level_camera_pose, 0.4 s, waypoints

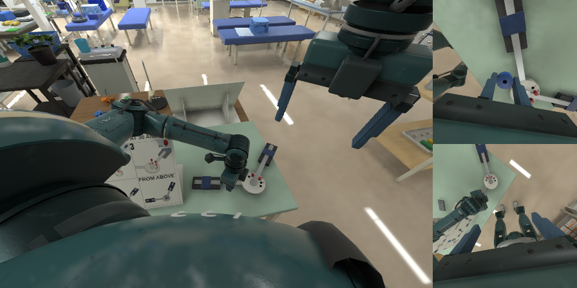R 165 181 200, 0 100 0, 85 0 -52, 110. L 56 557 291, -1 100 0, 47 0 88, 33. Base. Head 31 49. Camera 646, 0 75 66, 100 0 0
R541545300500600500585500448110 L514639323499600500547500588033 B500500500 E500500

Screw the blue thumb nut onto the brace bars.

L535641332499600500534500594000 E500499
